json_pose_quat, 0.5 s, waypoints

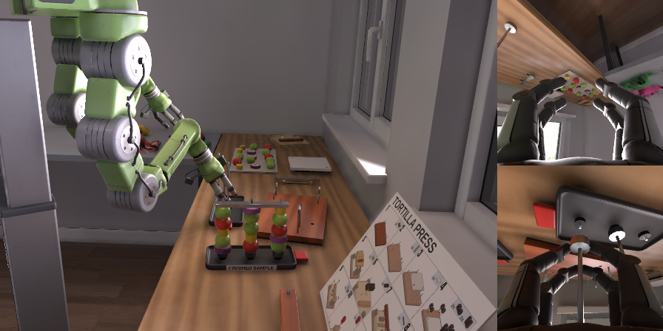R 460 -26 85, 50 -17 -85, 31 95 -1, 24, tips 18 -19 146, 18 20 146, -18 6 141, -18 -6 141. L 452 413 245, 59 16 -79, -26 97 1, 44, tips 18 30 146, 18 -30 147, -18 -30 147, -18 30 147. Base. Camera -172 -1147 585, 51 81 -29, 85 -52 2
{"right": {"position": [0.460, -0.026, 0.085], "rotation": [0.273, 0.151, 0.949, -0.048], "gripper": 0.024, "thumb": [0.018, -0.019, 0.146], "index": [0.018, 0.020, 0.146], "middle": [-0.018, 0.006, 0.141], "ring": [-0.018, -0.006, 0.141]}, "left": {"position": [0.452, 0.413, 0.245], "rotation": [0.320, -0.122, 0.938, 0.045], "gripper": 0.044, "thumb": [0.018, 0.030, 0.146], "index": [0.018, -0.030, 0.147], "middle": [-0.018, -0.030, 0.147], "ring": [-0.018, 0.030, 0.147]}, "base": [0.000, 0.000, 0.000]}

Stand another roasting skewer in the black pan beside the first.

{"right": {"position": [0.460, -0.027, 0.062], "rotation": [0.273, 0.147, 0.950, -0.047], "gripper": 0.009, "thumb": [0.018, -0.007, 0.142], "index": [0.018, 0.001, 0.139], "middle": [-0.018, 0.002, 0.140], "ring": [-0.018, -0.003, 0.140]}, "left": {"thumb": [0.019, 0.030, 0.146], "middle": [-0.018, -0.030, 0.146], "ring": [-0.018, 0.031, 0.146]}}
